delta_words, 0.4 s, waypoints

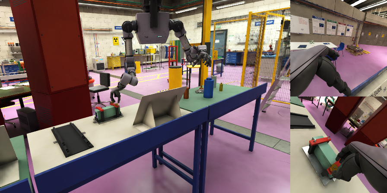R -257 422 1342, 0 100 0, -88 -1 48, 32, tips 15 23 125, 23 70 125, 5 70 125, -11 40 66, -27 38 59. L 386 142 1269, -58 66 -47, -43 24 87, 96, tips 15 12 123, 26 -105 124, 5 -106 125, -16 -106 122, -40 -102 103. Base. Camera 569, -1 28 96, 100 4 0

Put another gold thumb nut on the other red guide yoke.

R left 13 up 46 away 48 ccw 15 open 6t501497500i500504500m500503500r500500500l500500499 L right 0t500500500i500500500m500500500l500500500
